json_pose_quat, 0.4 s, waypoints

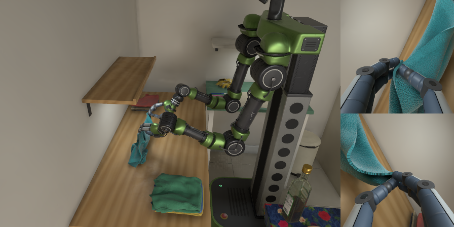R 636 -36 132, 93 21 -29, 35 -39 85, 0, tips 0 -5 146, 12 0 147, -12 8 148. L 654 153 134, 84 -41 -35, -50 -35 -79, 0, tips 0 7 145, 12 -4 146, -12 -5 147. Base. Camera 398 1243 891, 8 -86 -51, -100 -9 -1
{"right": {"position": [0.636, -0.036, 0.132], "rotation": [0.251, 0.635, 0.490, 0.542], "gripper": 0.000, "thumb": [0.000, -0.005, 0.146], "index": [0.012, 0.000, 0.147], "middle": [-0.012, 0.008, 0.148]}, "left": {"position": [0.654, 0.153, 0.134], "rotation": [0.156, -0.612, 0.550, -0.547], "gripper": 0.000, "thumb": [0.000, 0.007, 0.145], "index": [0.012, -0.004, 0.146], "middle": [-0.012, -0.005, 0.147]}, "base": [0.000, 0.000, 0.000]}

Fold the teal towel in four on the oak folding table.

{"right": {"position": [0.591, -0.080, 0.156], "rotation": [0.271, 0.525, 0.583, 0.557], "thumb": [0.000, 0.008, 0.139], "index": [0.012, -0.009, 0.142], "middle": [-0.012, -0.005, 0.142]}, "left": {"position": [0.600, 0.125, 0.157], "rotation": [0.224, -0.509, 0.614, -0.561], "thumb": [0.000, -0.018, 0.131], "index": [0.012, 0.014, 0.137], "middle": [-0.012, 0.016, 0.136]}}
